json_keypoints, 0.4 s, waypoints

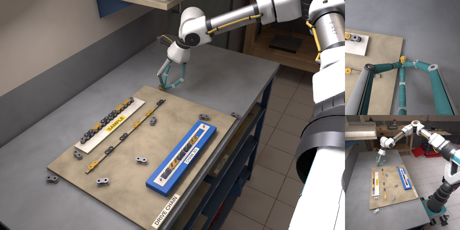R 660 -459 34, 37 9 -92, -31 -93 -21, 3, tips 0 -7 199, 8 4 200, -6 3 199. Base. Camera 104 314 694, 43 -63 -65, -84 -54 -3
{"arm": {"points": [615.7, -469.3, 144.8, 663.6, -448.3, 36.2, 656.6, -469.3, 31.5], "thumb": [0.0, -7.5, 199.1], "index": [7.8, 4.4, 199.5], "middle": [-6.0, 3.2, 199.1]}, "base": [0.0, 0.0, 0.000]}

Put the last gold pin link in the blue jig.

{"arm": {"points": [586.4, -452.0, 191.6, 624.5, -426.0, 80.4, 622.4, -445.5, 76.9], "thumb": [0.0, -4.4, 198.0], "index": [3.4, 2.5, 197.9], "middle": [-1.7, 0.6, 198.0]}, "base": [0.0, 0.1, 0.000]}
